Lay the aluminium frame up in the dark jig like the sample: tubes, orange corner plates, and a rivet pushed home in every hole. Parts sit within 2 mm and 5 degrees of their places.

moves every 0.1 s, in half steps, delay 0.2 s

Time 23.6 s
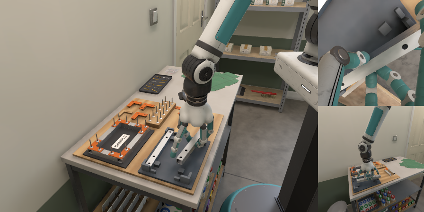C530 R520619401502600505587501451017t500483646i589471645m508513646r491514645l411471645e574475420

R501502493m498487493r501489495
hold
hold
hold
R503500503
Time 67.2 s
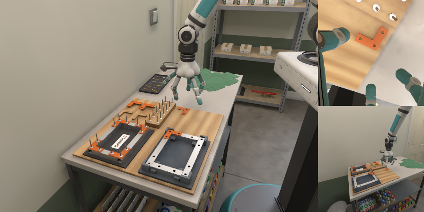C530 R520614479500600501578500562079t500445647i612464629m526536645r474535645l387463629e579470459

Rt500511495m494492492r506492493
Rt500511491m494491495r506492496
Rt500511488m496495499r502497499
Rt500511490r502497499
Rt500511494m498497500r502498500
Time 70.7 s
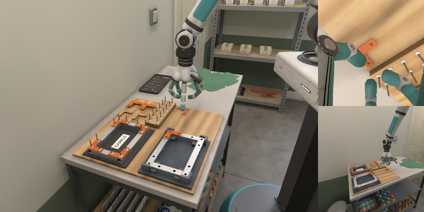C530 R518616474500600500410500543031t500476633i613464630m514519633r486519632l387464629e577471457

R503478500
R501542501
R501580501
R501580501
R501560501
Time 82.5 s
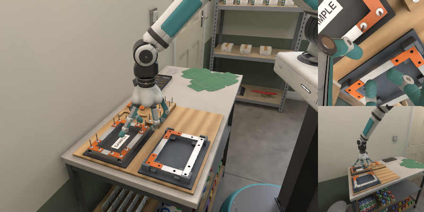C530 R482614422500600500588500453079t500453647i613464629m528538648r472538648l390464631e560486433

Rt500479496r486519496
hold
hold
Rt500498500
Rt500499500
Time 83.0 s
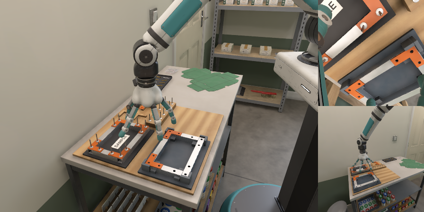C530 R482614422500600500588500453158t500411647i613464629m553572647r448572647l389464631e560486433

R501498504t500505500m499499500r501499500l498499498
R499498516t500510500m497496500r503496500
R498498528t500512500m495493500r505493500
R496498533t500510500m494492500r506492500
R498498531t500507500m494492500r506491500l498499498
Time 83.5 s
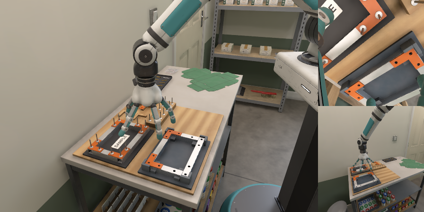C530 R481614425500600500588500453150t500419647i613464629m550568647r450568647l389464631e560486434

R498498531t500505500m494492500r506491500
R498498531t500504500m494492500r506491500
R496498533t500505500m494491500r507491500
R496498533t500506500m494491500r507491500
R496498530t500507500m494491500r507491500
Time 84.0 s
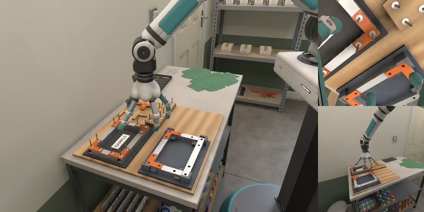C530 R480614434500600500588500453123t500429647i613464629m541556647r460555647l388463630e559487438

R496498530t500507500m493491500r507491500
R498498531t500507500m493491500r507491500
R496498533t500508500m493491500r507491500
R496498533t500508500m493491500r507490500
R498498531t500508500m493491500r507490500
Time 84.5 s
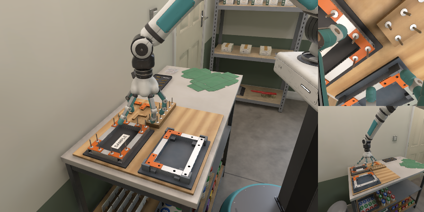C530 R478614442500600500588500453094t500440647i613464629m531543647r470542647l388463630e558487442

R498498531t500509500m493490500r507490500
R495498531500502500500t500510500m493490500r507490500
R495498531t500511500m493490500r507490500
R498498531t500511499m493490499r507490499
R498498531t500511499m493490499
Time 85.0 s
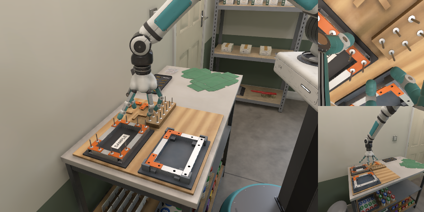C530 R477614450500600500588500453062t500454647i613464629m521529647r480528647l388463630e558489446

R498498531t500511500m496495500r504495500
R498498531t500511500m497496500r503496500
R498498531t500511500m498497500
R496498530t500502499m498498499
R495498531t500503498i498501502m496495498r503496498l501500501
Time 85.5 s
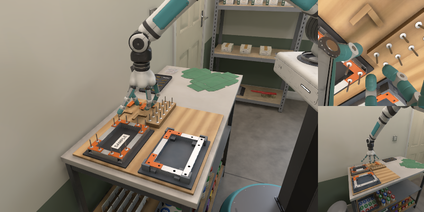C530 R476614458500600500588500453036t500471647i613464629m515520647r486519647l388463630e557490450

R496498533t500502500i501500500m499499500r500499500l499500499
R498498531
R496498530t500502501r499501501l499500499
R496500530t500499500
R498500531t500503499i498500502m499498499r502498499l500500499
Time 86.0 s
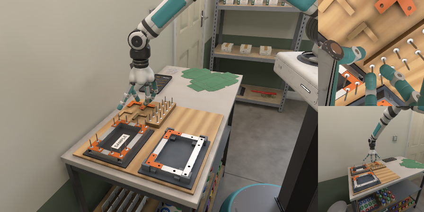C530 R474614466500600500588500453030t500474646i613464629m513518646r487518646l389464630e556492454

R498500531t500501500i499500500m501501500r500501500l498499498
R496498530t500501500m500500499r501500500
R496500530t500502499i499500501m498498499r501498499l498499498
R496502530t500506497i498501502m496495497r503495497l503501502
R498502531t500507497i495502504m496494498r504494497l507502506
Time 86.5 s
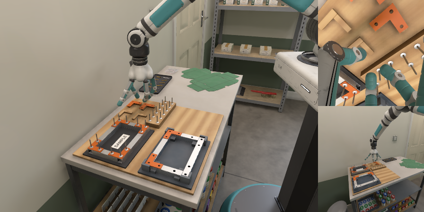C530 R473615475500600500588500453029t500476646i610464632m513517646r488517646l388463630e555494458

R498502531i493502506m497496498r503496498l508503506
R496502530i494502505m499498499l505502504
R496506527t500495503i507498494m504506503r496506503l491497492
R499508524
R500496514
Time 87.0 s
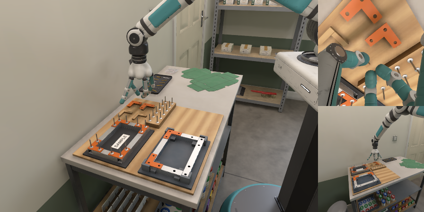C530 R471616483500600500588500453017t500482644i605466636m509513644r491513644l399467639e554497461

R501486504
R503496500
R503518500l496499496
R501536501
R500542500
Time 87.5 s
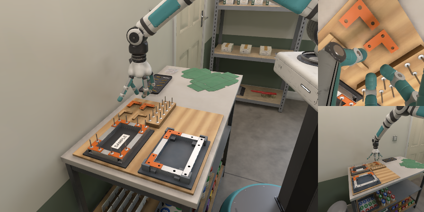C530 R471617484500600500588500453029t500477646i613464630m513518647r487518646l390464631e554499462

R503534500
R503522500
R501508501
hold
R503498500
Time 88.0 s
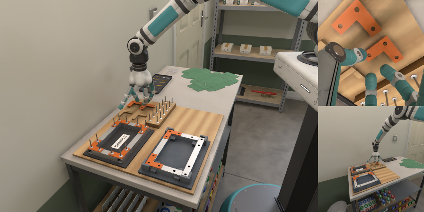C530 R471625485500600500588500453029t500477646i613464630m513518647r487518646l389464631e552503463

hold
R503500500
R503508500
R503516500
R501526501
R501532501
R503528500
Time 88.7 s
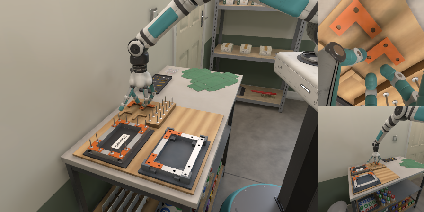C530 R471628484500600500588500453029t500477646i613464630m513518647r487518646l389464631e551505463

R503518500
R501508501
hold
Rm501500500
hold
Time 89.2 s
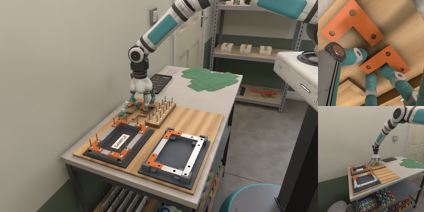C530 R471633485500600500588500453029t500477646i613464630m513518646r487518646l389464631e550508464

R503502500t500501500m500499500r501499500l498499498
Rt500504500m498496500r503496500
hold
Rt500504500m497496500
Rt500504500m497496500r499500500
Rt500504500r499501500
R501502501t500501499m499499499r501498499
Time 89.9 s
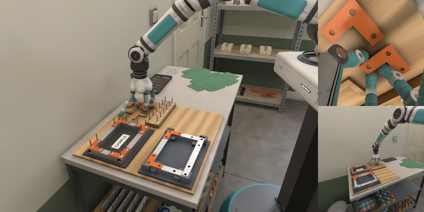C530 R471633484500600500588500453022t500481646i613464630m511515647r489516647l389464631e550508464

Rt500503498i498500502m498497498r504494498l501501501
R501500501i495501504r504494497l504501503
R501492501500502500500t500504498i493502506m498496498r503495498l505502504
R501482501500504500500i494502505l504501503
R504466499500512500500i494502505l501501501
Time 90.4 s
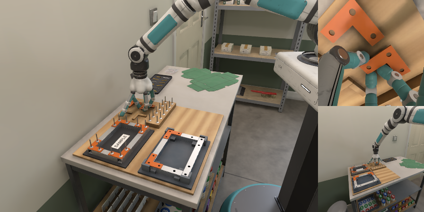C530 R471633484500600500588500452020t500482646i608465633m510514646r489515646l395466636e550508464

R508456491500520500500i494502504l499500499
R515446481500524500500
R525444471500530500500
R539448454500536500500i496501503m499496498r501497499l498499498
R550456440500540500500i495502503
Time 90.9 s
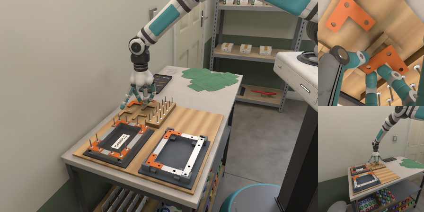C530 R474621481500600500577500436019t500482646i601467639m510514646r490515646l400468640e554498461

R555468431500542500500
R557480427500542500500i498501501m500496499
R558490428500542497500
R559496427499542499500
R559498427499542499500
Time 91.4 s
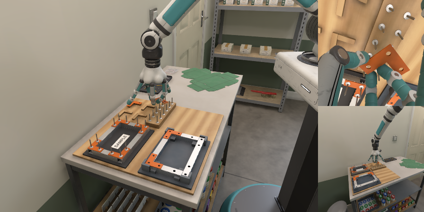C530 R489614462500600500546500411019t500482646i596469642m510514646r490515646l402468641e563482451

R559496427500542500500
R559498427500542500500
R559500427499544499500
R558502428499544499500
R558506428499542499500
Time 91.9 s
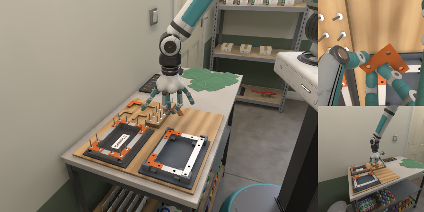C530 R504614441500600500507500400019t500482646i596469641m510514646r490515646l402468641e571474442

R558514431499540499500
R553522437500540500500
R541530451500536500500
R530536465497528500500
R518534481497520500500
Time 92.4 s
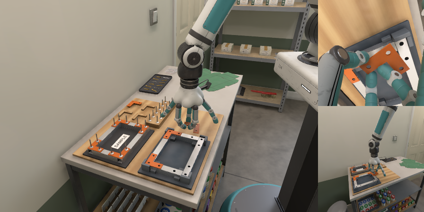C530 R518619423500600501470501405019t500482646i596469641m510514646r490515646l402468641e574472433

R508524494500514500500i499500500m499496498r500496499
R503512500
hold
hold
hold
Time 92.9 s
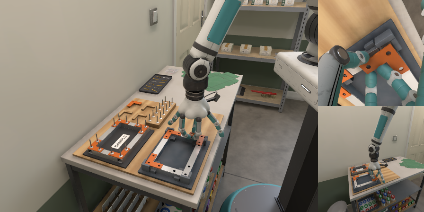C530 R520625420500600500460500408019t500482646i595469642m510514646r490514647l402468641e571475431

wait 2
R501498501497504497500
R501498501497506494500
R500498503498506493500
R500498503498506493500
R501502501
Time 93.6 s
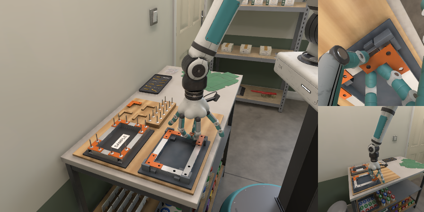C530 R520625420503600499457500410019t500482646i595469642m510513646r490514647l402468641e570476431

R501506501
R501506501
R503506503
hold
R506502503
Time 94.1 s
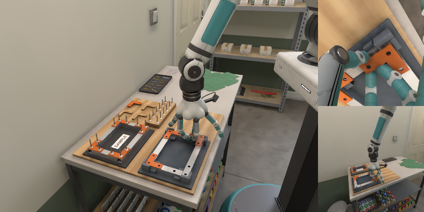C530 R520627420505600499455501411019t500482646i595469642m510513646r490514647l402468641e569477431

R504502501
R503504503
R501504501
R501502501
hold
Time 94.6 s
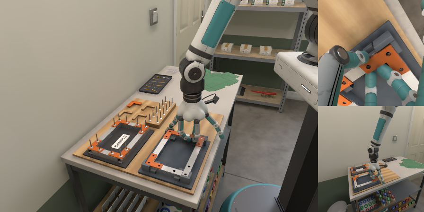C530 R521628421505600499455501411019t500482646i595469642m510513646r490514647l402468641e568478431

hold
Rt500502499m500498499r500498499l497499498
R501498501t500499500m500499500r500499500l499500500
Rm500501500r500501500
Rm501501500r499501500
Rt500499500m501501500r499501500
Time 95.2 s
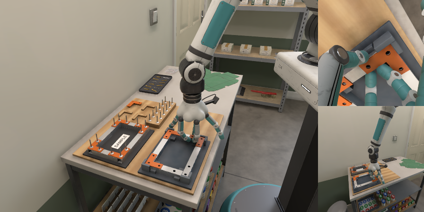C530 R521628421505600499455501411020t500480647i595469642m510513646r490514647l401468641e568478431

Ri501500499m502502500r498502500
Rt500498500m502502500r498502500
R501494501
R503482503i505498497m501502500l496498497
R503468503500502500500i508497495r499501500l491497493
R502448510500508500500i513496492
R500434520500518500500i511497492l492498493
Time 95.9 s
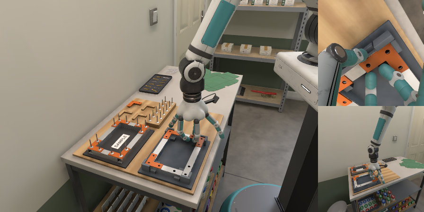C530 R521626421505600499455501411026t500478647i598468640m512516646r487517647l400467640e570475431

R499442538501536501500i508497493l493498494
R495460554504550501500
R484478563503554500500i502499498l496499497
R473490566503554500500i502499498
R465496569503554500500
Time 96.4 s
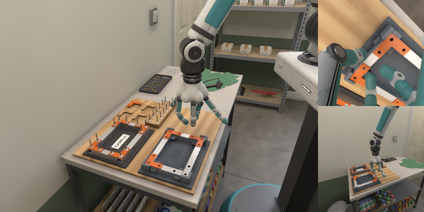C530 R520613430504600499430502428027t500478647i608465634m513517646r487518647l388464630e578469438

R455498570503552503500
R445498572503546503500l499499499
R438498571501542501500
R432500571501540501500
R429500571501538501500
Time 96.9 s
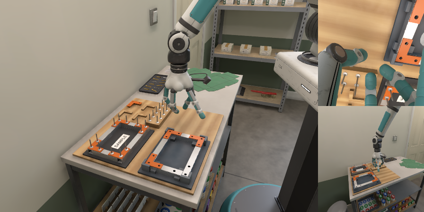C530 R507612449503600499405502469027t500478647i607465634m513517646r487518647l388464630e572474446

R425498569503536503500
R424498568503534503500
R424502568501532501500
R422504567501530501500
R421508565501530501500
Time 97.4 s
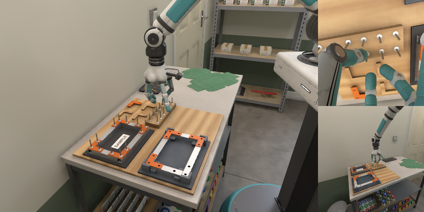C530 R486612468502600499400502504027t500478647i607465634m513517646r487518647l387463629e561486455

R421512562500528503500
R423518559500526503500
R428524558503526503500
R440532548503522503500
R455536535500516503500
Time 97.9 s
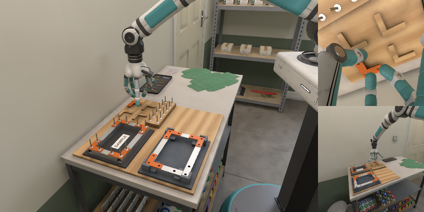C530 R464616485501600499405502531027t500478647i607465634m513517646r487518647l387463629e550508463

R474532522500508503500
R489526512500504503500
R497514503
hold
hold
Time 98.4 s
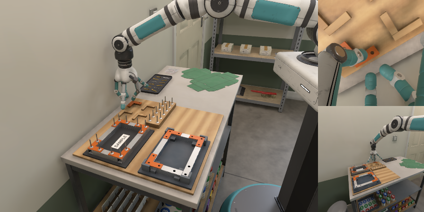C530 R455625492500600499409501541027t500478647i607465634m513517646r487518647l387463629e546523466

hold
R503506500
R503516500
R503526500
R503532500
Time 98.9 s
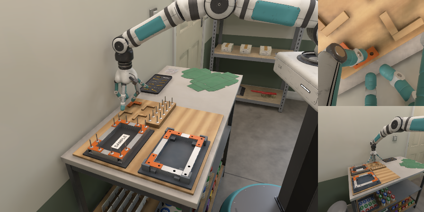C530 R455627492500600500409500541027t500478647i607465634m513517646r487518647l387463629e545524466

R503528500
R503518500
R503508500
hold
hold
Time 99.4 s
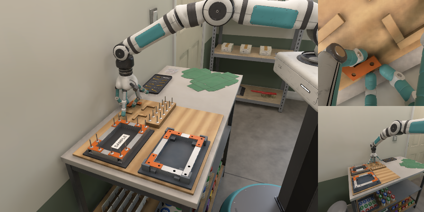C530 R455633492500600500409500541027t500478646i607465634m513517646r487517646l387463629e545528466

Rt500503500i506499495m498498500r502498500
Rt500505500m498497500r503497500
hold
Rt500505500m498497500r503496500
Rt500499500m500501500r503496500
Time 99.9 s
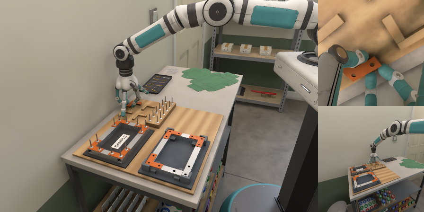C530 R455633492500600500409500541022t500481647i612464630m511515646r489515646l387463629e545529466

R503502500t500502499m499499499r501499499
Rt500506497i497500502m498496498r502497498l502501502
Ri495501505l505502505
R503496500500498500500i494502506l507502506
R503488500500496500500i494502505l507502506
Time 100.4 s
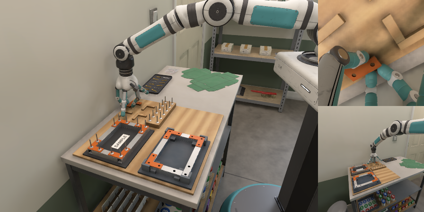C530 R455633492500600500409500541019t500482646i610464631m510515646r490514646l389464631e545529466

R504476499500490500500i494502505r501496498
R504464496500480500500l504502503
R508454489500472500500
R514446480500464500500
R522448466500456500500l503501502
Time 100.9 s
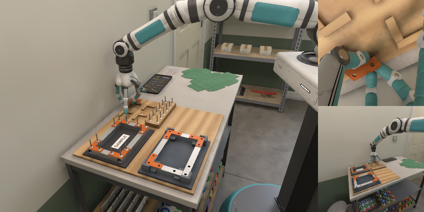C530 R456627491500600500404500527019t500482647i602467639m510514646r490514646l397467638e546522466

R529452453500452500500l504501503
R536460440500448500500
R537470433500446500500
R540482430500446500500r500496498l500499500
R540490430500448500500
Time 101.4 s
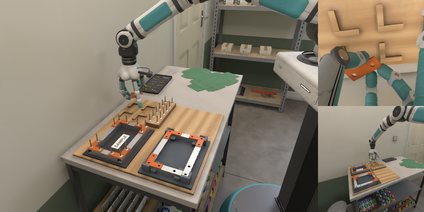C530 R463615477500600500402500481019t500482647i602467639m510514646r490514646l401468640e551503459

R541494428499448499500l498499499
R542496430499446499500l498500498
R541496428500446500500l497500498
R540496430500446500500
R540498430499446499500
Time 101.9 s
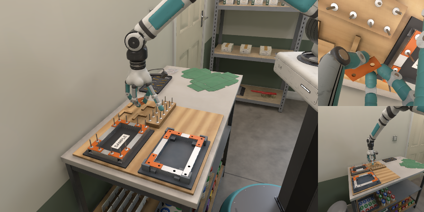C530 R474614457499600500424500435019t500482647i602467639m510514646r490514646l400468640e556491449

R541498431499448499500
R542498430500448500500
R541498428500446500500
R540498430500446500500
R541498431500448500500
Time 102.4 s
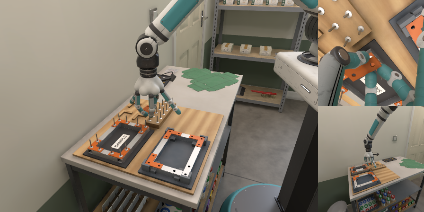C530 R485614437500600500466500406019t500482647i602467639m510514646r490514646l398467638e562484440

R541498431499448499500
R541498431499446499500
R540498430500446500500
R540498430500446500500
R541498431499446499500
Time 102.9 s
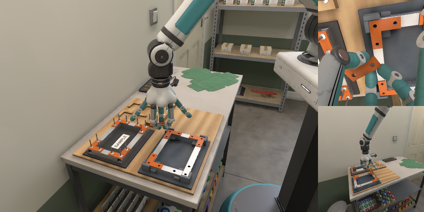C530 R495614418500600501517501401019t500482647i602467639m510514646r490514646l398467638e567479431

R541500431499448499500
R541502431499448501500
R538504431499446501500
R540510433499448499500
R537520436499448499500
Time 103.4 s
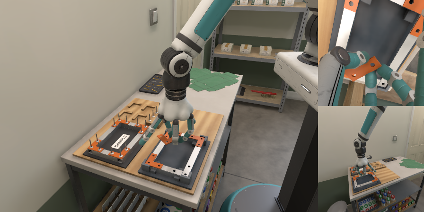C530 R506615398500600500563501422019t500482647i602467639m510514646r490514646l398467638e571477421

R532526447500452500500
R525532460500460500500
R517532477497470500500m500496498r501497499
R507526490497478500500
R504516499500488500500
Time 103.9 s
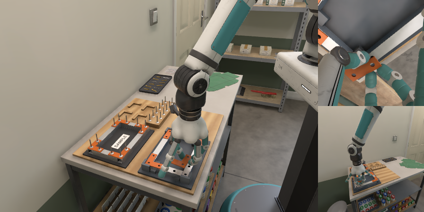C530 R513623384500600500589500454019t500482647i602467639m510514646r490514646l398467638e571481413

R503506500
hold
R503498503499500501500
hold
hold
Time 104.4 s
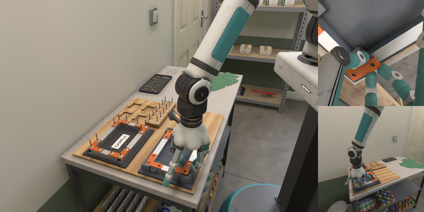C530 R513625384500600500591500459019t500482647i602467639m510514646r490514646l398467638e570482412

R501500501500500503500
R503502503497498509500
R504504504496498510500
R504504504
R501504501
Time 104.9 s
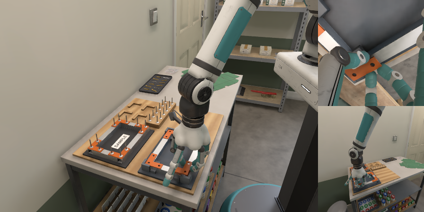C530 R514626384495600498592504460019t500482647i602467639m510514646r490514646l398467638e571481413

R501504499
R503502500
R503502500
R501502501
R501502501
